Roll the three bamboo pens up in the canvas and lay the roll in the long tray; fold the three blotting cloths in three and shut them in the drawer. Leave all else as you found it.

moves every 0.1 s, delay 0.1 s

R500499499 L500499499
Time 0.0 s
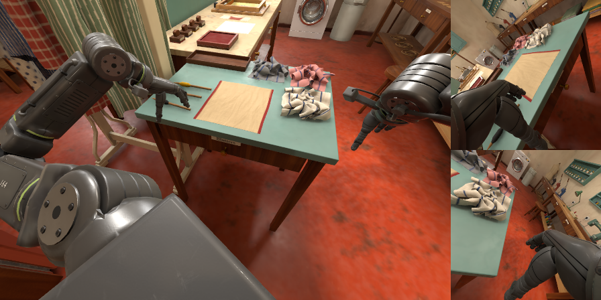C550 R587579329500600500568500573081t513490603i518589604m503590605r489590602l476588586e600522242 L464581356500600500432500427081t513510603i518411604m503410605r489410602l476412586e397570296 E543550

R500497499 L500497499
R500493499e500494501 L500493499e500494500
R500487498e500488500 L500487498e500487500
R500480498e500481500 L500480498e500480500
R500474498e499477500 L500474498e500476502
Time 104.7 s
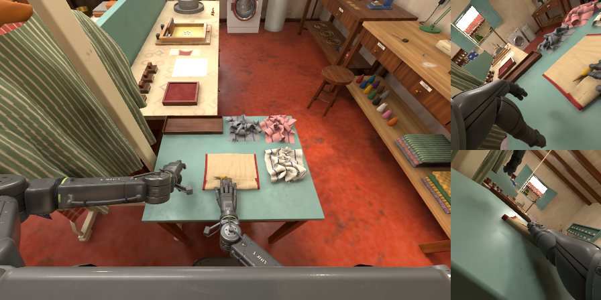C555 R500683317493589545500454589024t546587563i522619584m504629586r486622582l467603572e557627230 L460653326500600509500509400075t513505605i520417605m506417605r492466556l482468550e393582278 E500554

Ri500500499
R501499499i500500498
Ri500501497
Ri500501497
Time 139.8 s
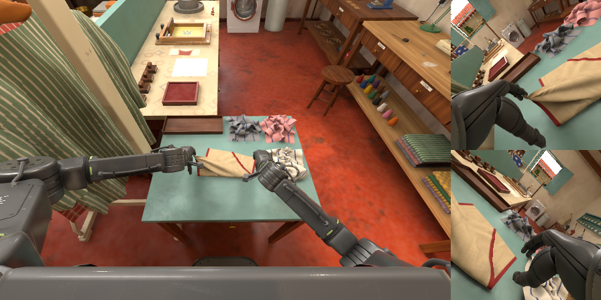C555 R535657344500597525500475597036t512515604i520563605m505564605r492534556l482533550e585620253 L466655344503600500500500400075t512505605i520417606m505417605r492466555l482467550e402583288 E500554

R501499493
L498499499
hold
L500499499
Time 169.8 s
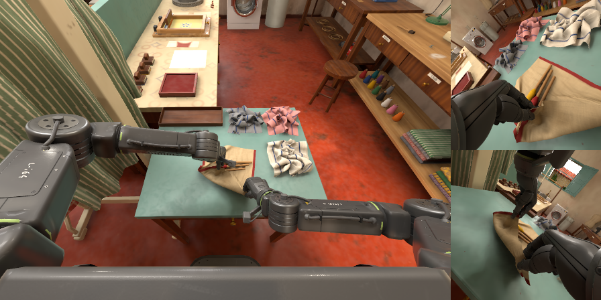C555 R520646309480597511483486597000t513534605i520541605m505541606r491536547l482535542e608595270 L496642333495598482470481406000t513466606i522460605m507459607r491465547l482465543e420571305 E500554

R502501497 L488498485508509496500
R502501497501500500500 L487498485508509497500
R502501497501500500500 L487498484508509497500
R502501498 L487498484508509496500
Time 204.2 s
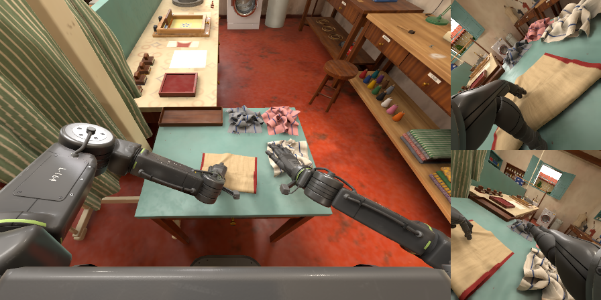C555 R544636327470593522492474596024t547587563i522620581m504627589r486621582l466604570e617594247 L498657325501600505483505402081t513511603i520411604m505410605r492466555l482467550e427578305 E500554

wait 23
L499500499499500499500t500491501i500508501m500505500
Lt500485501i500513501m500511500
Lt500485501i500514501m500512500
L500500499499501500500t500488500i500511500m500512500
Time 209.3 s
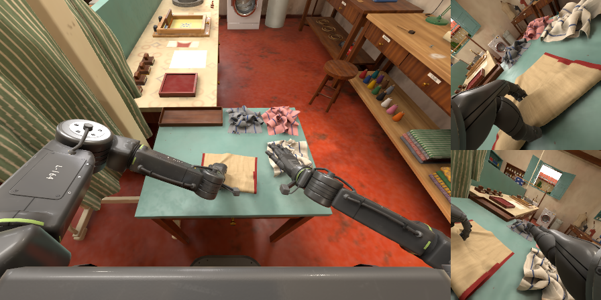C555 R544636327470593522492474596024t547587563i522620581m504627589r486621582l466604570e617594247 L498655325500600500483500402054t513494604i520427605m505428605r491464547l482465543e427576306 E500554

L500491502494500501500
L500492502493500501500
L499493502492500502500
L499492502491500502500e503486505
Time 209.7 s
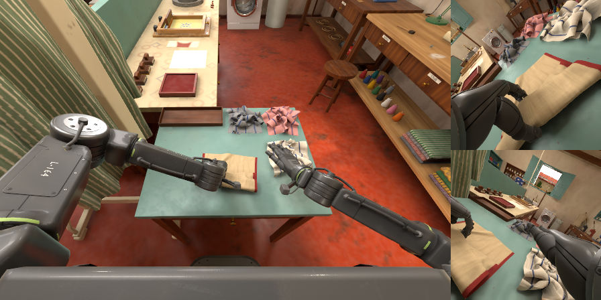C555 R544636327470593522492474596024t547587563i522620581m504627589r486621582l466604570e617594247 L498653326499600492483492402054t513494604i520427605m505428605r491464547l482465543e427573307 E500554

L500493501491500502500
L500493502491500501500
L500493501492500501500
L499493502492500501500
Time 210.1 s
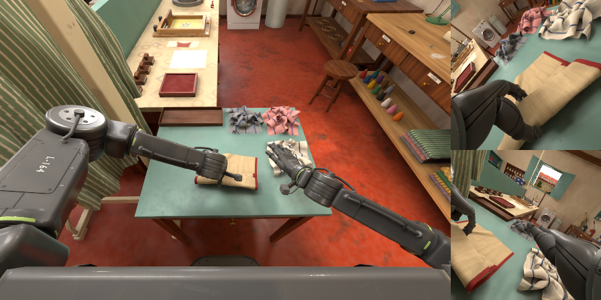C555 R544636327470593522492474596024t547587563i522620581m504627589r486621582l466604570e617594247 L498650326496598482483481403054t513494604i520427605m505428605r491464547l482465543e428568308 E500554

L499494502492500502500
L500494502491500502500
L500495502492500501500
L500496501494500501500
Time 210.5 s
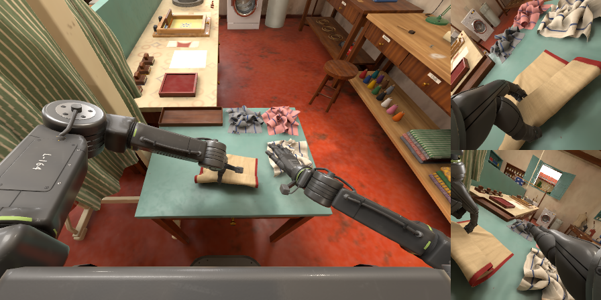C555 R544636327470593522492474596024t547587563i522620581m504627589r486621582l466604570e617594247 L498648327495596472484471406054t513494604i520427605m505428605r491464547l482465543e428566309 E500554

hold
hold
hold
L499498500498499500500
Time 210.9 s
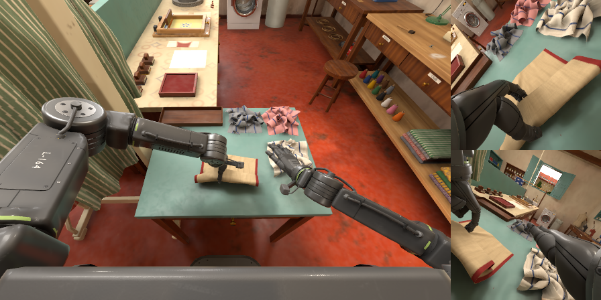C555 R544636327470593522492474596024t547587563i522620581m504627589r486621582l466604570e617594247 L498647327494594467484466407054t513494604i520427605m505428605r491464547l482465543e429565309 E500554

L499497500496499500500
L499495501493499501500
L500495501491500501500
L500495501489500502500
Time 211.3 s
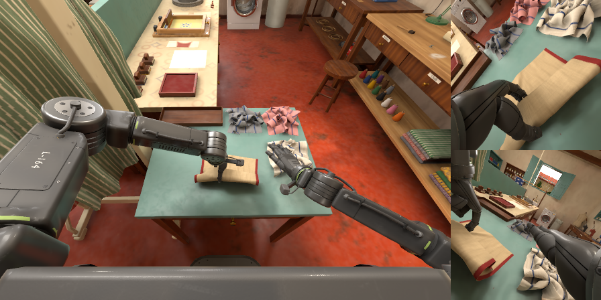C555 R544636327470593522492474596024t547587563i522620581m504627589r486621582l466604570e617594247 L498647328494593463485462409054t513493604i520427605m505428605r491464547l482465543e429565310 E500554

L500496501489500502500e509496503
L499496501489500502500
L499497502490500501500i500507500
L499498502490499501500
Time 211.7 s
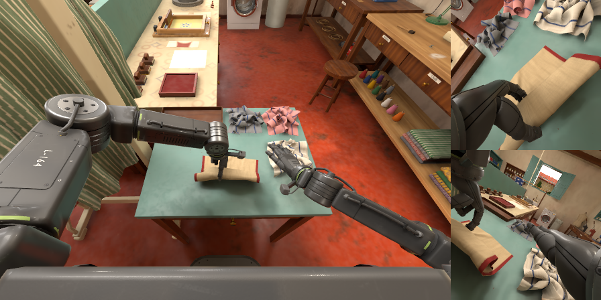C555 R544636327470593522492474596024t547587563i522620581m504627589r486621582l466604570e617594247 L498645328492587451486450414053t513493604i519427605m505428605r491464547l482465543e432564310 E500554

L500498502489499501500
L500499502489499502500
L500499502489500502500
L500500502489500502500e514503502
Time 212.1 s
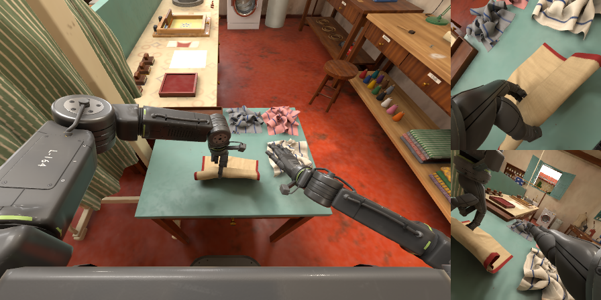C555 R544636327470593522492474596024t547587563i522620581m504627589r486621582l466604570e617594247 L498645329491580440488439421053t513493604i520428605m505428605r491464547l482465543e434565311 E500554

L499500502490500501500
L499501503490499501500e514500502
L500502503490499501500
L500503504489499502500e521503502
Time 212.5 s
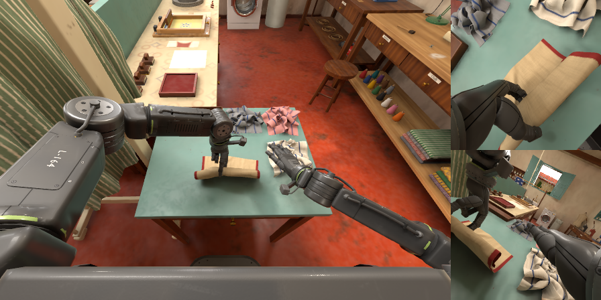C555 R544636327470593522492474596024t547587563i522620581m504627589r486621582l466604570e617594247 L498645329490571430489430430053t513493604i520428605m505428605r491464547l482465543e438566311 E500554

L500504505489499502500e522505501
L500505506489499502500e524507500
L500505506490499501500e523509499
L500505505492500501500e522508498
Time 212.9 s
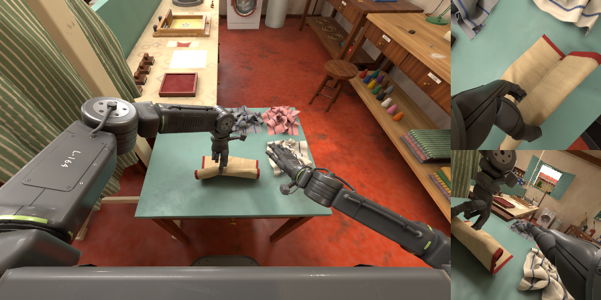C555 R544636327470593522492474596024t547587563i522620581m504627589r486621582l466604570e617594247 L499646331489561421492421440053t513493604i520428605m505428605r491464547l482465543e445567312 E500554

L500505505495500501500e520506498
L500504506497500501500
L500504507498500500500
L500505507497500500500
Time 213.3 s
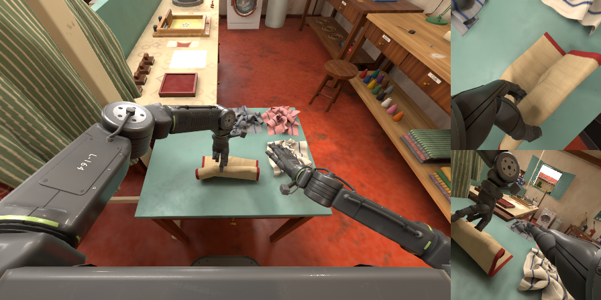C555 R544636327470593522492474596024t547587563i522620581m504627589r486621582l466604570e617594247 L499647333489554417493416446053t513493604i520428605m505428605r491464547l482465543e452570311 E500554

L500505507497500500500
L500504506497500500500e525506496
L500503505e523502497
hold
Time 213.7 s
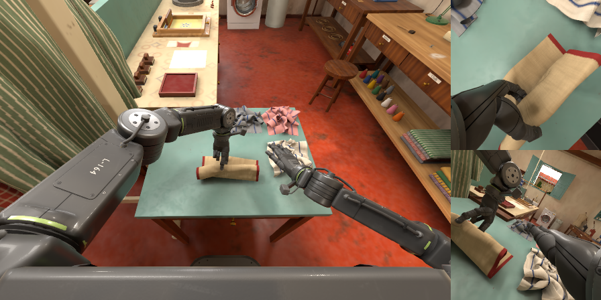C555 R544636327470593522492474596024t547587563i522620581m504627589r486621582l466604570e617594247 L499649336489551414493414450053t513493604i520428605m505428605r491464547l482465543e458573310 E500554

hold
Lt500486499
R498499499
hold
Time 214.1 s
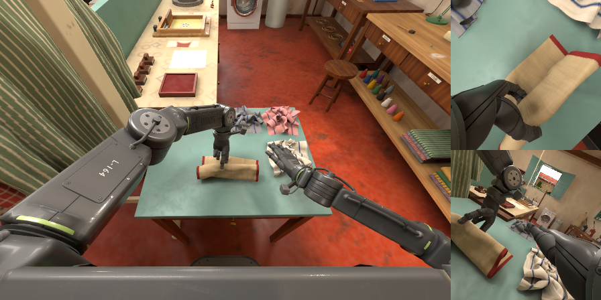C555 R544636327470593522492474596024t547587563i522620581m504627589r486621582l466604570e617594247 L499650337489550414493414450053t513493604i520428605m505428605r491464547l482465543e462573309 E500554

hold
L499497498
L499495497
L499493495500500501500
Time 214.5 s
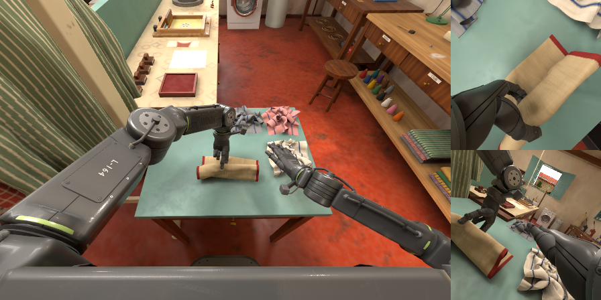C555 R544636327470593522492474596024t547587563i522620581m504627589r486621582l466604570e617594247 L499649337489550414493414450053t513493604i520428605m505428605r491464547l482465543e462572309 E500554

L499491494
L499492493
L499495493499500500500
L498497491
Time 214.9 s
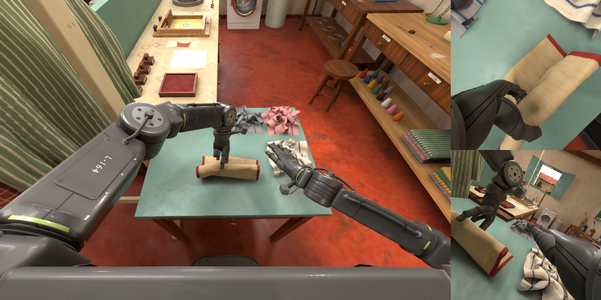C555 R544636327470593522492474596024t547587563i522620581m504627589r486621582l466604570e617594247 L500647335488550414494413450053t513493604i520428605m505428605r491464547l482465543e459570311 E500554

L498498490
L497499488499500500500
L497499487
L497500487498500500500
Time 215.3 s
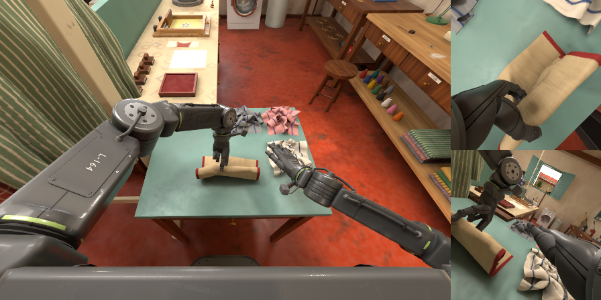C555 R544636327470593522492474596024t547587563i522620581m504627589r486621582l466604570e617594247 L499647332488549414494413451053t513493604i520428605m505428605r491464547l482465543e456568311 E500554

L498499487
L498500489
L498499490499500500500
L498499493
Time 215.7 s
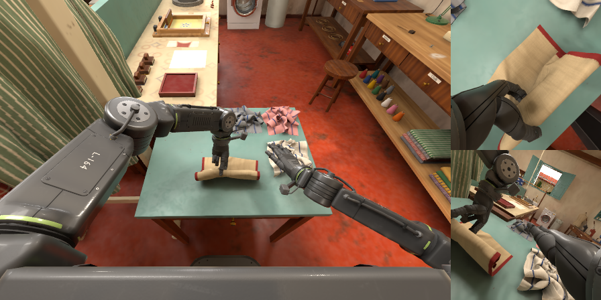C555 R544636327470593522492474596024t547587563i522620581m504627589r486621582l466604570e617594247 L499647328488548413494412453053t513493604i520428605m505428605r491464547l482465543e453567312 E500554

L499499495499500500500
L499501498499500500500
L499503500
L499506503
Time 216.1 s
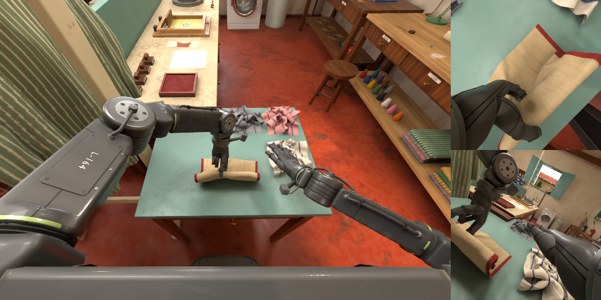C555 R544636327470593522492474596024t547587563i522620581m504627589r486621582l466604570e617594247 L499647327488547413494412453053t513493604i520428605m505428605r491464547l482465543e452567312 E500554

L500507505
L500507505
L500506504
L499503502
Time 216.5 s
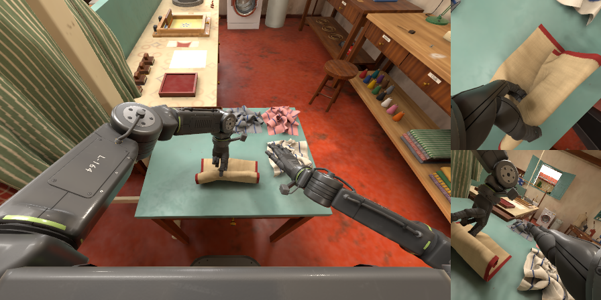C555 R544636327470593522492474596024t547587563i522620581m504627589r486621582l466604570e617594247 L499649329488546412494411454053t513493604i520428605m505428605r491464547l482465543e455570311 E500554

hold
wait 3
L499500499
R499495499e500495502 L499501499e505499498
R499490499e500490502 Le508499497
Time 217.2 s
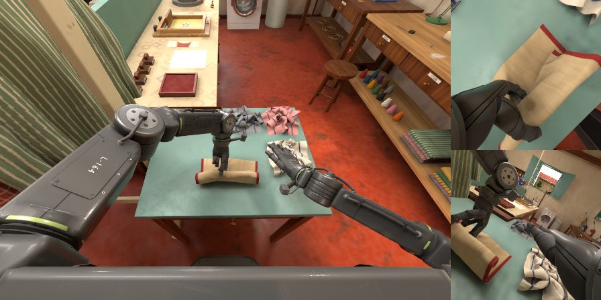C555 R544636327470593522492474596024t547587563i522620581m504627589r486621582l466604570e617594247 L499650329488547412494411454053t513493604i520428605m505428605r491464547l482465543e456571311 E500554

R499485499e500485501 Le511498495
R499481499e499482501 Le512498493
R499478499e499479501 L499500499e515498491
R499477499e500477501 Le517498490
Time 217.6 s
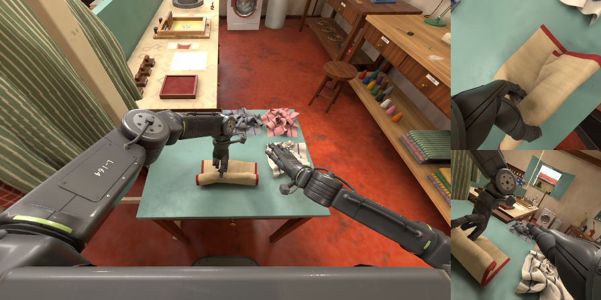C555 R544636327470593522492474596024t547587563i522620581m504627589r486621582l466604570e617593247 L499654330488546412494411454053t513493604i520428605m505428605r491464547l482465543e458573309 E500554

R500478499e500478501 Le518499488
R500480499e499480500 Le518500488
R499483500e499484500 L499499499e517501488
R499487500e499488501 Le514501490
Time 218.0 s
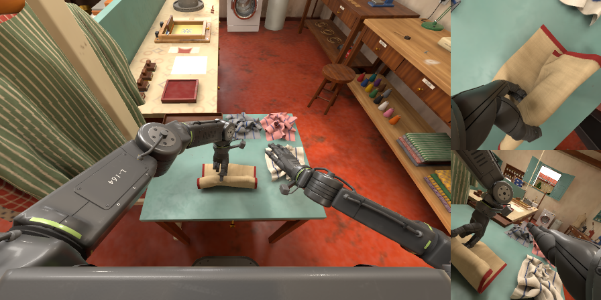C555 R544636327470593522492474596024t547587563i522620581m504627589r486621582l466604570e617593247 L499661330488546412494411454053t513493604i520428605m505428605r491464547l482465543e464580306 E500554

Re499493501
hold
hold
L499499498
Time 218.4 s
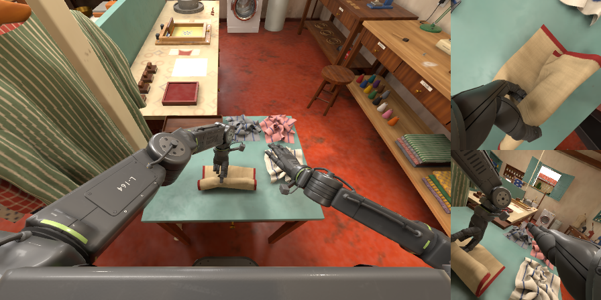C555 R544637327470593522492474596024t547587563i522620581m504627589r486621582l466604570e617594247 L499666330488546412494411454053t513493604i520428605m505429605r491464547l482465543e468585303 E500554

hold
hold
L498499498503500500500
L498497497506500499500
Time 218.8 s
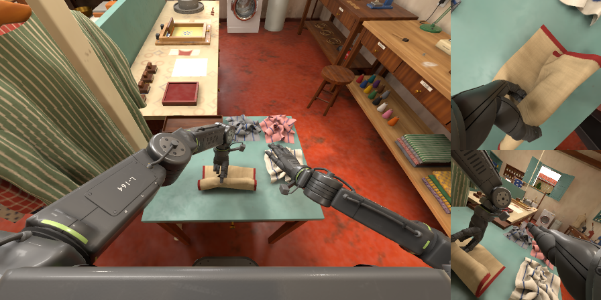C555 R544637327470593522492474596024t547587563i522620581m504627589r486621582l466604570e617594247 L499666330488547412494412454053t513493604i520428605m505429605r491464547l482465543e468585303 E500554

L498495496510500498500e461480516
L498493495513499497500e458478515
L498492494515499497500e461480512
L499492493516499497500e466483508
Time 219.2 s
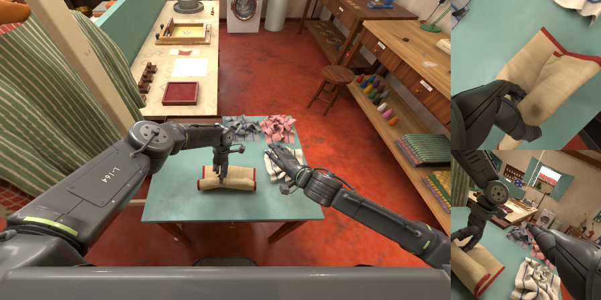C555 R544636327470593522492474596024t547587563i522620581m504627589r486621582l466604570e617594247 L498665329488555418493417445053t513493604i520428605m505428605r491464547l482465543e457578308 E500554

R499499498 L499494493515499497500e470489504
L499495493515499497500e472493501
L498496494515499498500e476496500
L499497494515499498500e478499498
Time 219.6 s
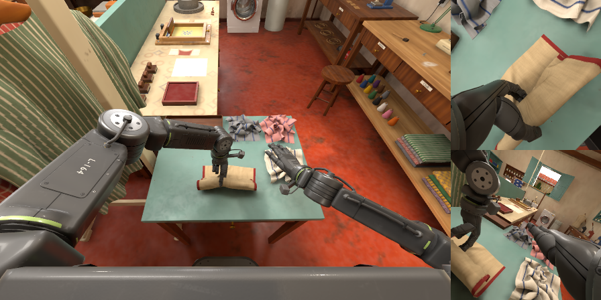C555 R544636327470593522492474596024t547587563i522620581m504627589r486621582l466604570e617594247 L498663328491570429491429430053t513493604i520428605m505428605r491464547l482465543e446573310 E500554

L499498494515500498500
L498499493515500498500
L498499493516500497500
L498499493516500498500
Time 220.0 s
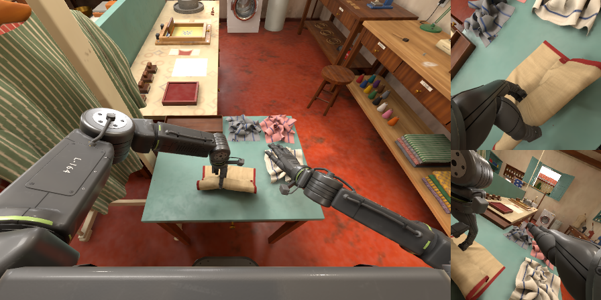C555 R544636327470593522492474596024t547587563i522620581m504627589r486621582l466604570e617594247 L498663326493582443490443418053t513493604i520428605m505428605r491464547l482465543e439572310 E500554

L499499494516500498500
L499500493515500498500
L499500493515500498500
L498500492515500498500
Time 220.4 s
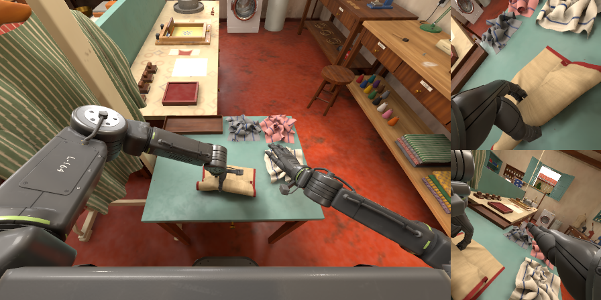C555 R544636327470593522492474596024t547587563i522620581m504627589r486621582l466604570e617594247 L498663325495592460489460409053t513493604i520428605m505428605r491464547l482465543e436571310 E500554

L498500493516500498500
L498501493516500498500e496507497
L499501493516500497500e498509497
L499501493515500498500
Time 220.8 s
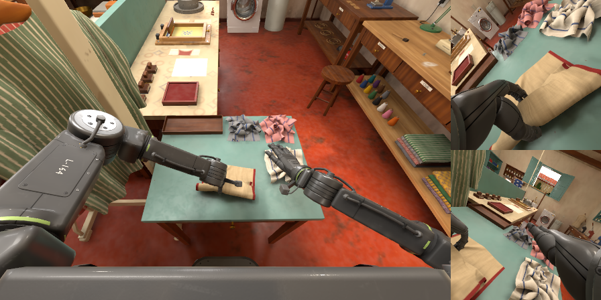C555 R544636327470593522492474596024t547587563i522620581m504627589r486621582l466604570e617594247 L498664324497597478489478403053t513493604i520428605m505428605r491464547l482465543e433573309 E500554

L499501492515500498500
L499501492516500498500
L498502492516500498500
L498502492516500498500
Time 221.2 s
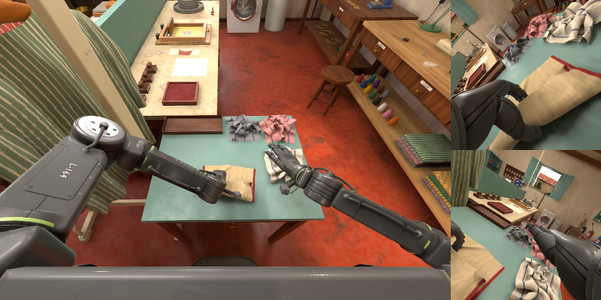C555 R544636327470593522492474596024t547587563i522620581m504627589r486621582l466604570e617594247 L498664322499600494488493401053t512493604i520428605m505428605r491464547l482465543e433577307 E500554

L498502492516500498500
L499502491515500497500e499521490
L500502491514500497500e490531481
L506502490513501496500e471560452
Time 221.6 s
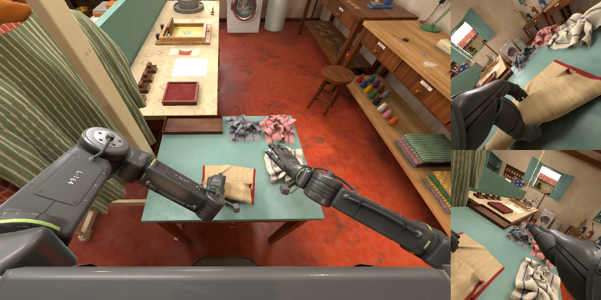C555 R544636327470593522492474596024t547587563i522620581m504627589r486621582l466604570e617594247 L498665320502599515488515402052t512492604i520428605m505429605r491464547l482465543e433583305 E500554

L499502493514500498500e463570433
L493503495515499499500e470560436
L489503495517499500500e484538453
L495503494517500499500e494525466
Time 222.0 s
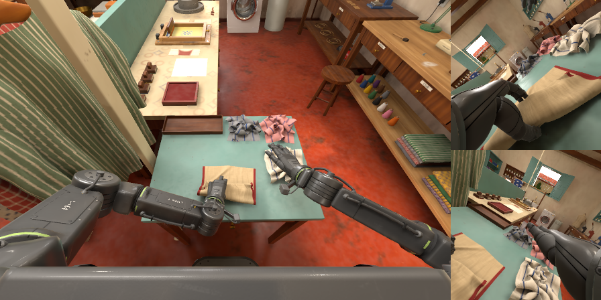C555 R544636327470593522492474596024t547587563i522620581m504627589r486621582l466604570e617594247 L499666318505596528488528405052t512492604i520427605m505429605r491464547l482465543e423603287 E500554

L498502493517500498500e498521471
L499502494516500497500e500519473
L499501494515500498500m500507499e501516476
L499501494513500498500e502513480
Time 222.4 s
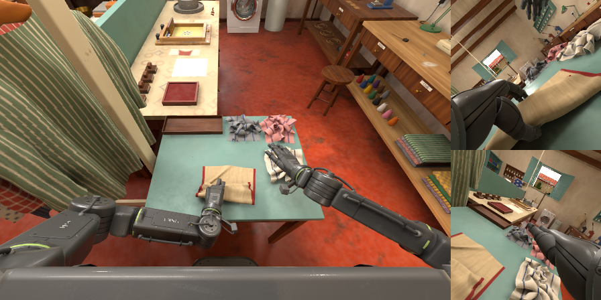C555 R544636327470593522492474596024t547587563i522620581m504627589r486621582l466604570e617594248 L497666317506588548490548413051t512492604i520428605m505429605r491464547l482465543e421611276 E500554

L499500496509500499500e502508487
L499500497
hold
hold
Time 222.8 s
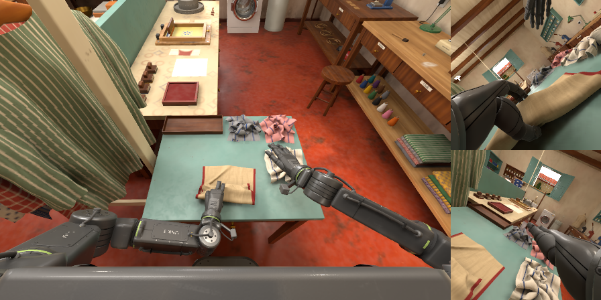C555 R544636327470593522492474596024t547587563i522620581m504627589r486621582l466604570e617594248 L497667316507581558490558419051t512492604i520428605m505429605r491464547l482465543e422614271 E500554

L500500501498500500500
L500501503494500500500e498501497
L500501506490500501500e497501495
L500502507487500502500e496502494
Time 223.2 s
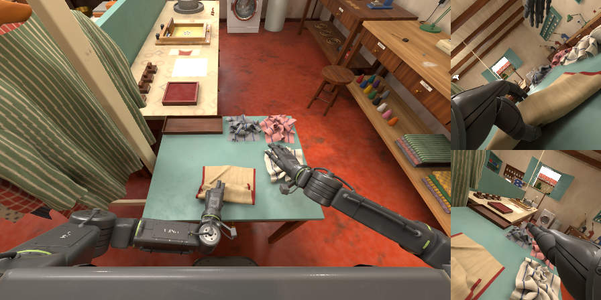C555 R544636327470593522492474596024t547587563i522620581m504627589r486621582l466604570e617594248 L497667317507583555490555417051t512492604i520428605m505429605r491464547l482465543e422614271 E500554

L500502508485500502500
L501503508485500502500i499507500
L501503508484500502500
L501504507484500502500
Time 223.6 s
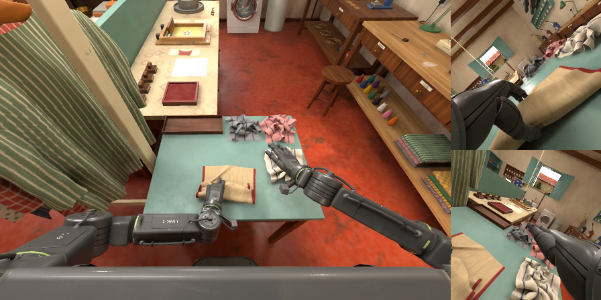C555 R544636327470593522492474596024t547587563i522620581m504627589r486621582l466604570e617594248 L497668319505591542489542410051t512492604i520428605m505429605r491464547l482465543e421614270 E500554

L501504507484500501500
L501504507485500501500
L501503507485500502500
L500503506485500502500
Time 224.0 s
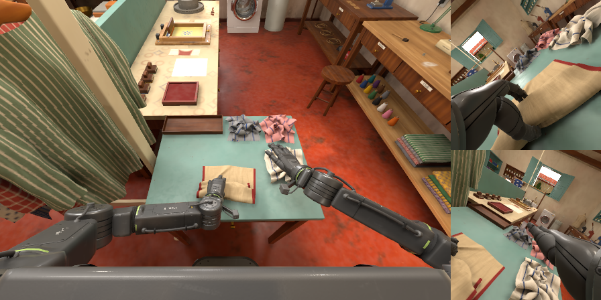C555 R544636327470593522492474596024t547587563i522620581m504627589r486621582l466604570e617594248 L498670321503597524489524404051t512492604i520428605m505429605r491464547l482465543e422612274 E500554

L500503506484500502500
L500502506484500502500e505490516
L500500506484500502500
L500498505484500502500
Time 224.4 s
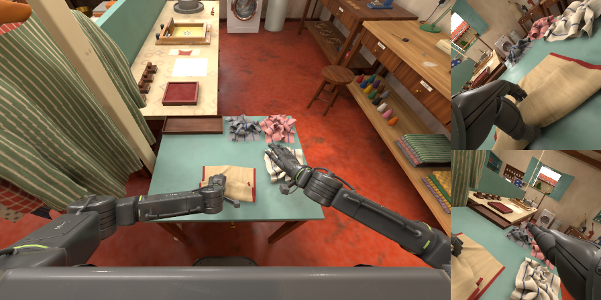C555 R544636327471593522492474596024t547587563i522620581m504627589r486621582l466604570e617594248 L498672323501600503488503401051t512492604i520428605m505429605r491464547l482465543e423610278 E500554

L500497504484500502500i500507500
L499496503485500502500t501487499
L499495503485501502500
L500495503485501502500
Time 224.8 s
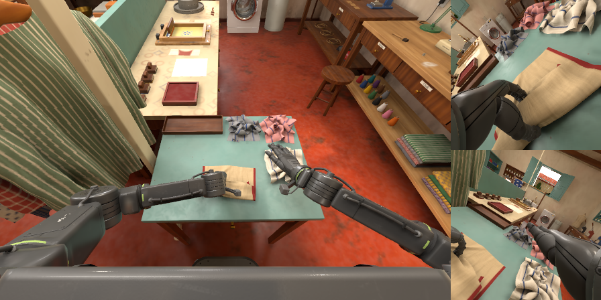C555 R544637327470593522492474596024t547587563i522620581m504627589r486621582l466604570e617594247 L498671324498599484489484402051t512492604i520428605m506429605r491464547l482465543e425607283 E500554

L500495504484500502500
L500495503484500502500e509487518
L500495504484500502500e509483522
L500496504484500502500e510480523
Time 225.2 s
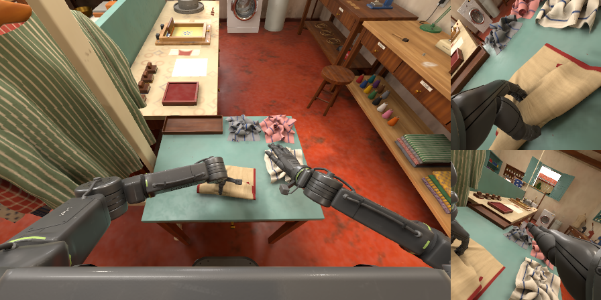C555 R544636327470593522492474596024t547587563i522620581m504627589r486621582l466604570e617594247 L498669325496594466489466407050t513491604i520428605m506429605r491464547l482465543e428604288 E500554

L499496504484500502500e512480522
L500496504485500502500e514480520
L500496504485500502500e515481519
L500497505485500502500e518483517
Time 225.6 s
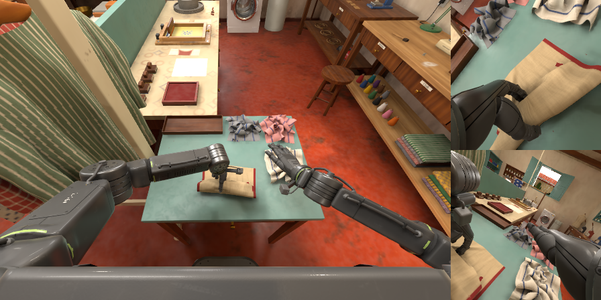C555 R544636327471593522492474596024t547587563i522620581m504627589r486621582l466604570e617594247 L498668326494587451490450414050t513491604i520428605m506429605r491464547l482465543e432598295 E500554

L500497505484500502500e520484516
L500497505484500501500e522485514
L500497505484500502500e524487511
L500497505485500502500e526489509
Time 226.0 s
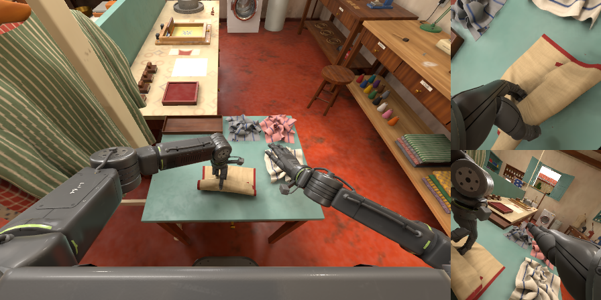C555 R544636327470593522492474596024t547587563i522620581m504627589r486621582l466604570e617594247 L498667327492576435491435425050t513491604i520428605m506429605r491464547l482465543e438592301 E500554

L500498504487500502500e526492507
L500498503490500501500e522493505
L500498502
hold
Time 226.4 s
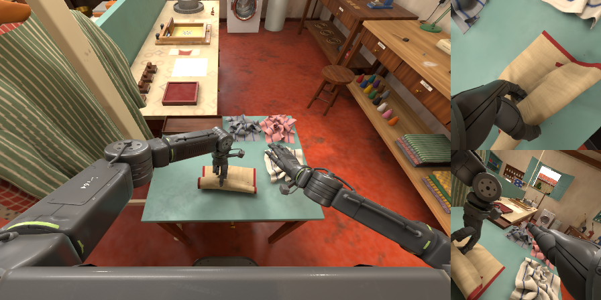C555 R544636327470593522492474596024t547587563i522620581m504627589r486621582l466604570e617594247 L499666328491563423492422438050t513491604i520428605m506429605r491464547l482465543e446589303 E500554

hold
hold
R495505496501501499500
R490512492503502498500
R484521487505504496500
